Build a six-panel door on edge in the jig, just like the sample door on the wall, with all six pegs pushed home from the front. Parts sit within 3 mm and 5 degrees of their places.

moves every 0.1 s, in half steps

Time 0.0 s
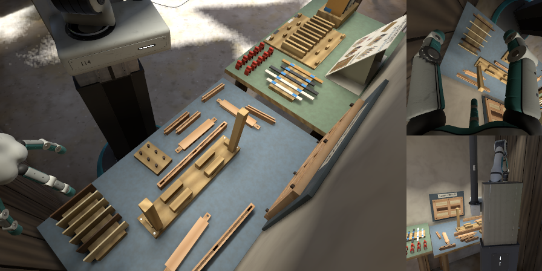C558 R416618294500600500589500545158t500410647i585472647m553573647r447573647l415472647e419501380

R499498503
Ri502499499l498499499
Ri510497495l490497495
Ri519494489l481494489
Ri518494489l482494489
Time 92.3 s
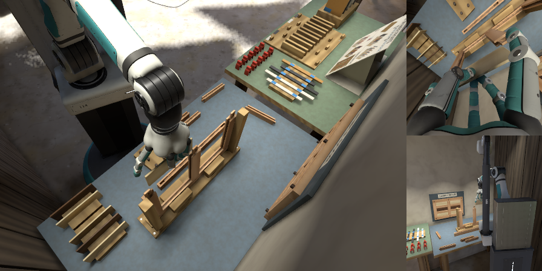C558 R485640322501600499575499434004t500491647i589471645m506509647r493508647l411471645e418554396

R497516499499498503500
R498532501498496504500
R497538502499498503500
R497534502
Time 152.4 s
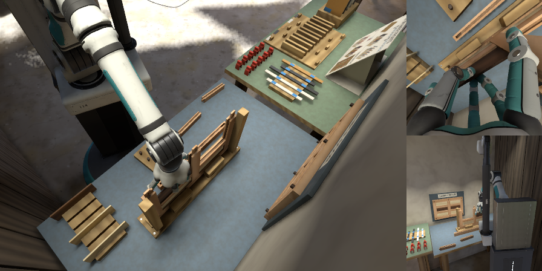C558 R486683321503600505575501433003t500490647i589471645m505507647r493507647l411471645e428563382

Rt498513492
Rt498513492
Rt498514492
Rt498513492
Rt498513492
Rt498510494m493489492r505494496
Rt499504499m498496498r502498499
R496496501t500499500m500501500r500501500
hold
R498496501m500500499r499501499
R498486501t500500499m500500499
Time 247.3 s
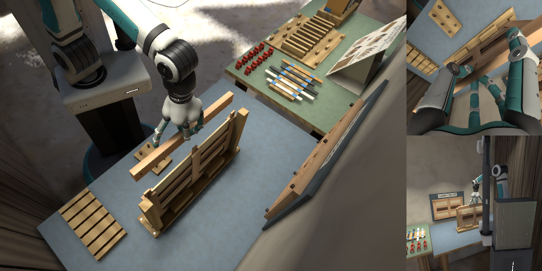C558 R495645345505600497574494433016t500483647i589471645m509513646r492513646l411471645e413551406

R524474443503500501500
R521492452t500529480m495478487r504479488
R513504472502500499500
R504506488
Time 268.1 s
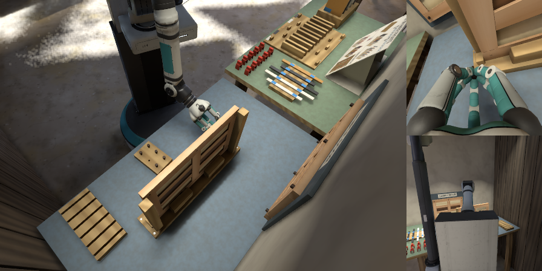C558 R525711394574548453450586509007t500489646i510497646m507509646r493509646l489496646e470582444

R478520460518536483500i482505489r509489492
R488518467511526488500
R496514479506514494500
R502510492503506498500
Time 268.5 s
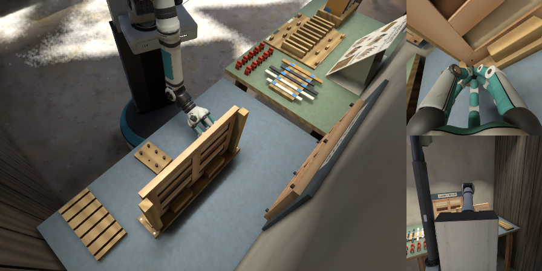C558 R521716385567547442465588531007t500489646i510497647m507509646r493509646l489497646e471587441

R502504496
hold
hold
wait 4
R498498504
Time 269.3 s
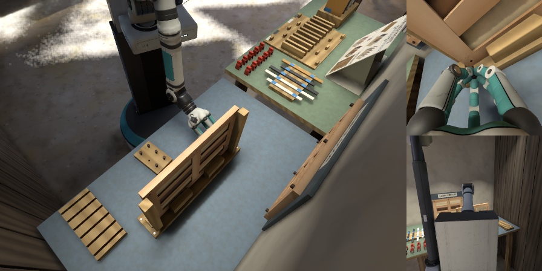C558 R522716385566547441465588531007t500489646i510497647m507509646r493509646l489497646e472588441

hold
R498498501
hold
hold
R504496492498500501500
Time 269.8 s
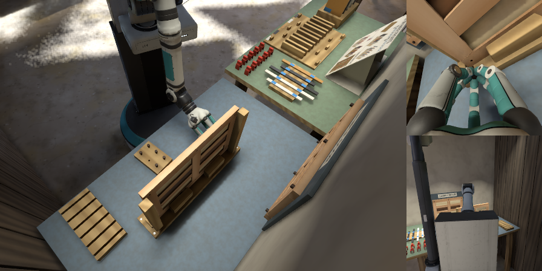C558 R522716385566547441465588531007t500489646i510497647m507509646r493509646l489497646e472587441

R512494485
R513496487
R508498490
R504498495
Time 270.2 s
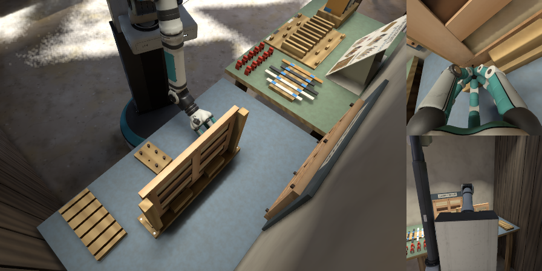C558 R524716382566547441465588531007t500489646i510497647m507509646r493509646l489497646e473588441

R502498496
R501500497
R502502499
R502502499
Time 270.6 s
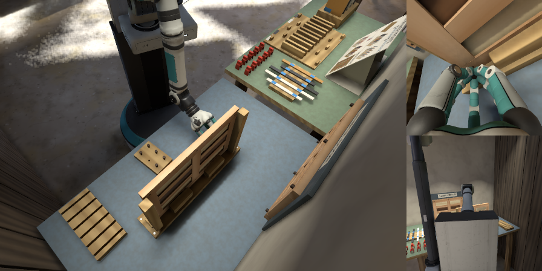C558 R525716381566547441465588531007t500489646i510497647m507509646r493509646l489497646e473588441

R502502499
R501504497i482506488m494490494r508488492
hold
hold
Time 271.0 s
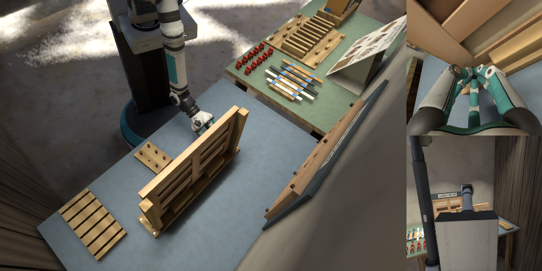C558 R526717381566547441465589531007t500489646i510497647m507510646r493510646l489497646e473589440

R500500500
Rt500509495m493489493r509487491
hold
hold
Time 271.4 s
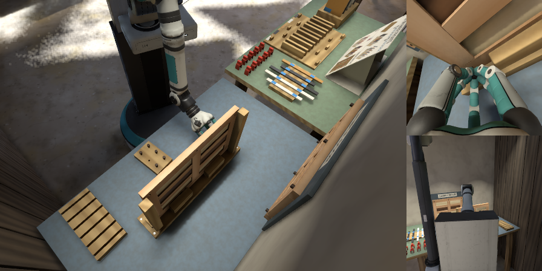C558 R526717381566546441465589531007t500489646i510497647m507510646r493510646l489497646e474589440

R500502500
R502504499m493488492r509486490
R503504498
R504502495
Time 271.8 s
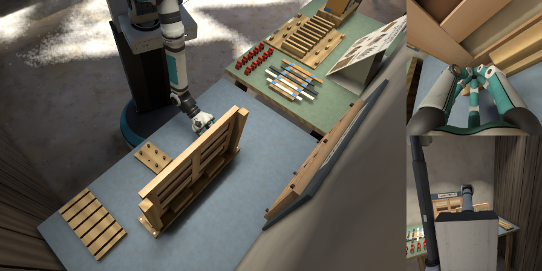C558 R526718380566546441465589530008t500489646i510497647m507510646r493510646l489497646e474590440

R504502495
R505502497
Ri482507488m492488492
hold
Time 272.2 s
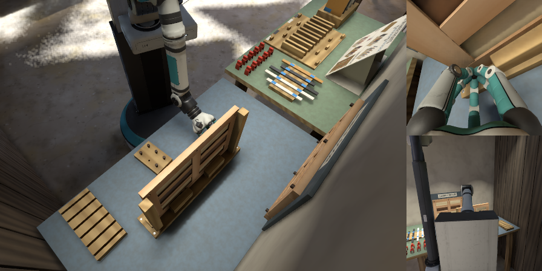C558 R527718379566546441465589531008t500489646i510497647m507510646r493510646l489497646e474590440

R500500500
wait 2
Rt500505498i490504494m496494496r505493495l509502495
Rt500499500i499500500m500499500r500499500l501500500
Ri501500500m500501500r500501500l499500500
Rm501501500r500501500
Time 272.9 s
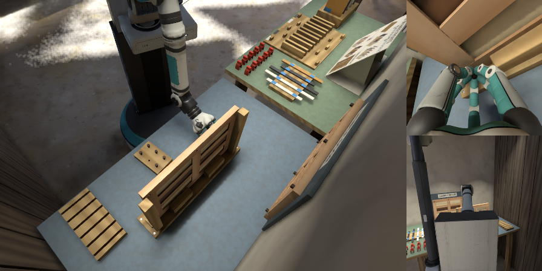C558 R527718379566547441465588531010t500487646i512496647m508510647r492510647l488496647e474590440

Rt500499499i501500499r499501499l499500499
Rm501502500
Rt500498500i502500500m502503500r498502500l498499500
Rm502503500r498503500
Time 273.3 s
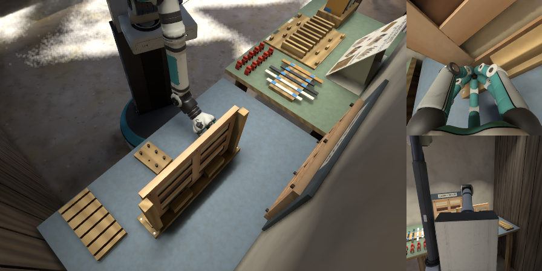C558 R527718379566547441465588531011t500486646i513496647m509511646r492511646l486496646e474590440

Rt500499500i501500500
Rt500501500m502504501r498503501
Rr498504501
Rl501500500
R496504505r498504502
R491504508m502504501
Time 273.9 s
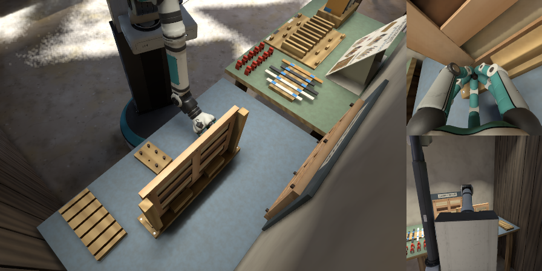C558 R527717379566547441465588531012t500486646i514496647m509511646r491511645l486495646e474590440

R485504513r497504502
R482504517m501505502r498505502
R486496512492500491500m500504502
R490488507479500476500
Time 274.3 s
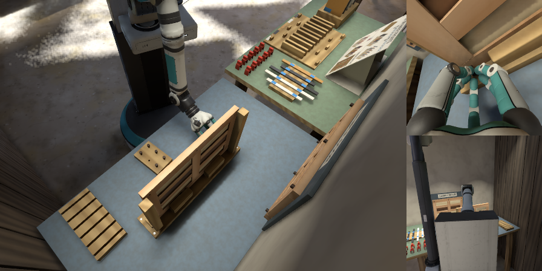C558 R525718382567544440466590529017t500486646i514496647m511514647r489514647l486495646e473591439

R494486502477500472500t500499500m499499500r501500500l499500500
R499488498486500483500i501499500r501498499
R507492496t500498501r502498499
R512496492
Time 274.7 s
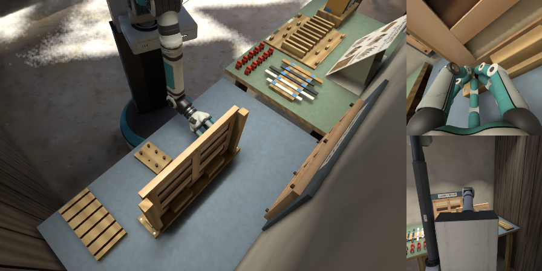C558 R525715381571529436478596519016t500485646i514495647m510514647r490514647l486495646e474596436

R511498491m500499500l499500500
R509498492
R507498493
R506498494
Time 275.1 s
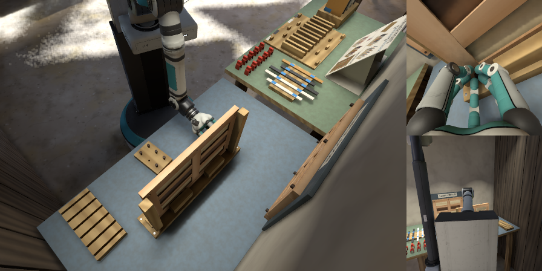C558 R528715379571529436478596519016t500485646i515495647m510513647r491513647l485495646e475597436

R502498496
Rt500498501
hold
Rt500497501
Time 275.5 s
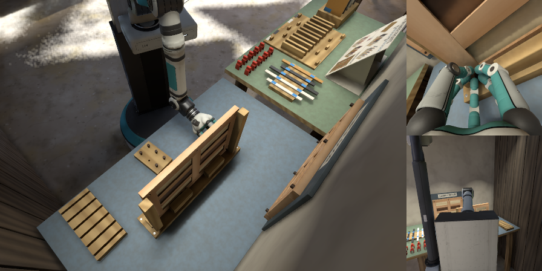C558 R528715379571529436478596519015t500486646i515495647m510513647r491513647l485495646e475597436

hold
Rt500496502
hold
hold
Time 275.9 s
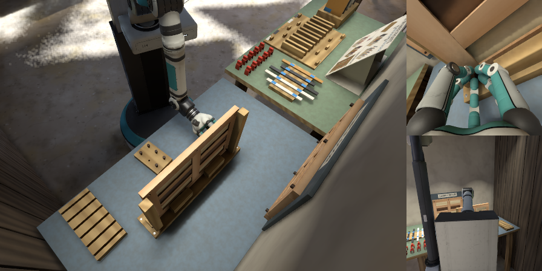C558 R528715379571529436478596519015t500486646i515495647m510513647r491513647l485495646e475597436

Rt500495503
hold
R497498499t500491503i504499500m502503500r498503500l496499500
R493496504t500486502i507498500m504506500r496506500l493497500
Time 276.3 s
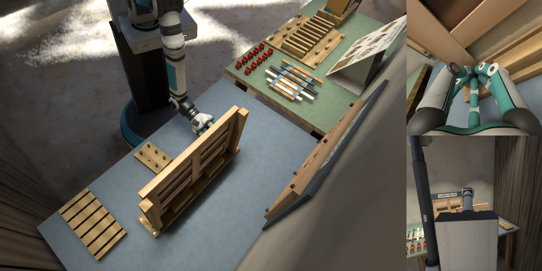C558 R528715379571529436478596519016t500485646i515495647m510513647r490513646l484495646e475597436

R485490510t500481502i510497500m506508500r494508500l490497500
R476484518502498496500t500481501i509497500m505508500r494508500l491497500
R472478516505490489500t500493499
R473472511510480483500t500503499m502503500
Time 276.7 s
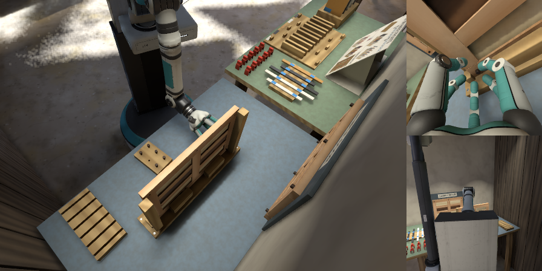C558 R525713382573528438480596520042t500465648i524492646m515521647r485521646l475492646e471595435

R472466502519472478500t500507499
R469462497525462476500i501500500
R464462497530456480500
R464464500533452488500
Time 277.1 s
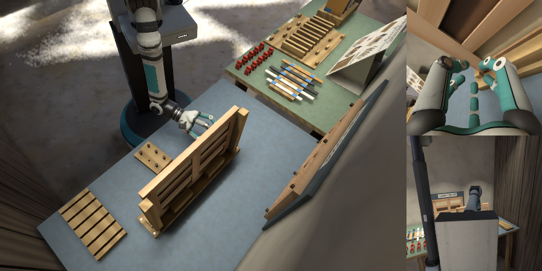C558 R519705383590523464489594532041t500471647i527491647m517523647r483523646l473492646e456593432

R472466505532450498500
R480468506532448505500
R480470506532450515500
R473476503529454526500
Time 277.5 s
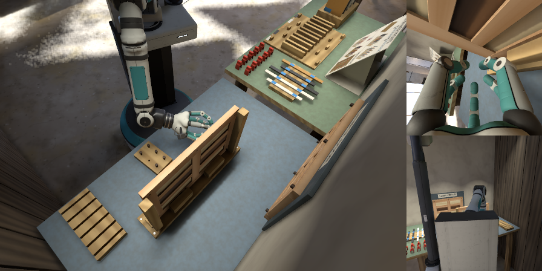C558 R514699385595530504472584547041t500471647i527492647m517523647r483523646l473492646e449591432

R461482495527460537500
R448486487526466545500
R434488477520474552500
R423490467516482557500
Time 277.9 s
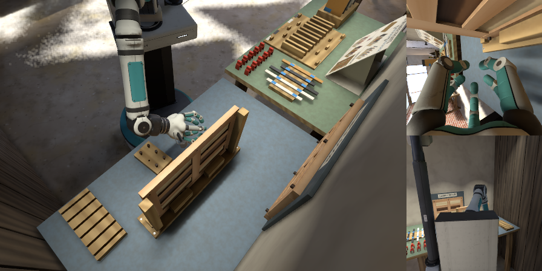C558 R503697383578553533438560550041t500471647i527492647m517523647r483523646l473492646e448590433

R416488460511488560500
R414484454507494560500
R413488457501500559500
R415498463500506560500
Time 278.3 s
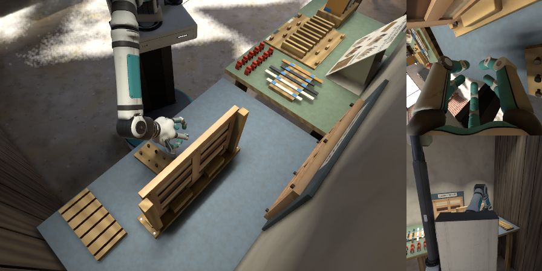C558 R484696375548578540417526550041t500471647i527492647m517523647r483523646l473492646e447589433

R417514474498508559500
R420532484494510559500
R420546491491510562500
R421550493488510561500
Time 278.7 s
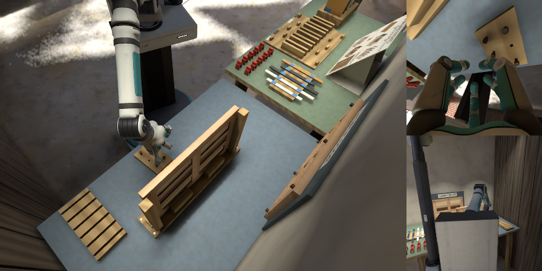C558 R465702371514592536418491556041t500471647i527492647m517523647r483523646l473492646e448589434

R426546490485508556500
R433536487480504549500
R449526488482502538500
R467516491486500526500
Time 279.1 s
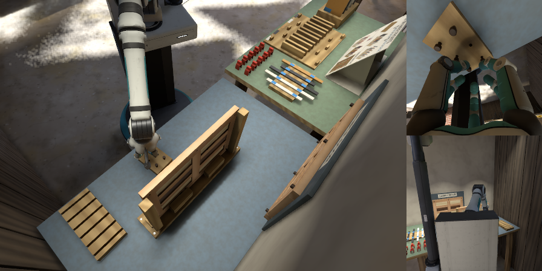C558 R450711368482595525428470562041t500471647i527492647m517523647r483523646l473492646e451590433

R482508495490500514500
R494502499494500506500
hold
hold
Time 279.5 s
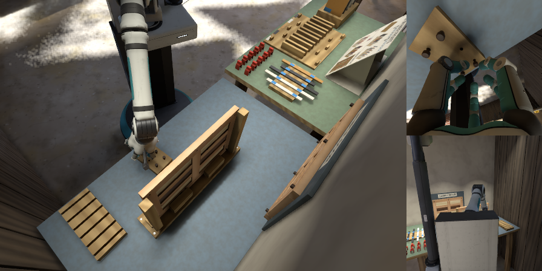C558 R448712367476595521430468564041t500471647i527492647m517523647r483523646l473492646e452590433

hold
hold
R493506500t500504500i497501500m498497500r502498500l503501500
R490516499500498500500t500505500i495501500m497496500r503496500l504501500
R487522499t500505500m497496500l504501500
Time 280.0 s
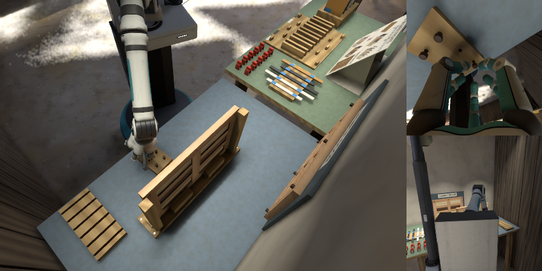C558 R447713367476595521430468563038t500473647i526492647m516522647r484522646l474492646e451591433

R490524499t500505500i495501500m497496500r503496500l504501500
R493522500500500500500t500505500i495502500m497496500r503496500l504501500
R496520501t500505500i495502500m497496500r503496500l504501500
R498514501t500505500i495502500m497495500r503496500l504501500
